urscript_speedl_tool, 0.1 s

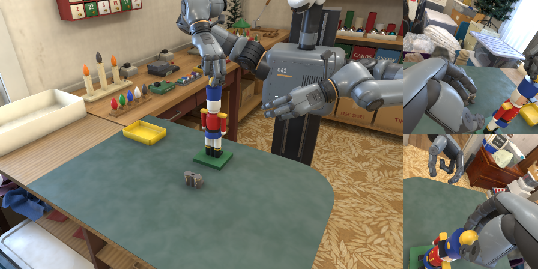R 34 309 845, 1 100 1, 38 0 -93, 22, tips 16 28 123, 25 66 124, 6 67 124, -13 41 57. L 196 358 755, -66 53 54, 64 1 77, 36, tips 17 -20 123, 26 -73 125, 6 -73 124, -13 -41 66. Camera 604, -1 51 86, 100 1 0

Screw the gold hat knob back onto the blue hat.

speedl(in_tool([0.003, 0.011, 0.000, -0.04, 0.07, 2.07]), a=5) # right
rq_move(235) # right
set_thumb([0.000, 0.000, 0.000]) # right
set_index([0.000, 0.000, 0.000]) # right
set_middle([0.000, 0.000, 0.000]) # right
set_ring([0.000, 0.000, 0.000]) # right
speedl(in_tool([0.000, 0.000, 0.000, 0.00, 0.00, 0.00]), a=5) # left
rq_move(159) # left
set_thumb([0.000, 0.000, 0.000]) # left
set_index([0.000, 0.000, 0.000]) # left
set_middle([0.000, 0.000, 0.000]) # left
set_ring([0.000, 0.000, 0.000]) # left
